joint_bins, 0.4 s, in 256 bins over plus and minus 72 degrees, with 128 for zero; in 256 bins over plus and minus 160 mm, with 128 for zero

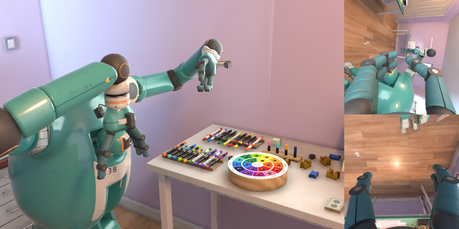R joints 107 78 -60 128 122 -99 0, 303 -189 334, 0 0 -100, 18 98 0, 126, tips 0 -75 146, 12 74 147, -12 74 147. L joints 16 81 26 118 145 -66 135, 345 231 433, 20 -93 -29, -1 -30 95, 16, tips 0 17 146, 12 -16 146, -12 -16 146. Torso joints 477. Base. Camera 829 -924 764, -44 84 -33, 89 45 -5

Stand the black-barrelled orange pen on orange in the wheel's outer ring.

128 128 128 128 128 128 128 255 128 128 128 128 128 128 128 128 128 97 118 150 122 121 100 133 34 128 128 128 128 128 128 128 128 128 128 128 128 128
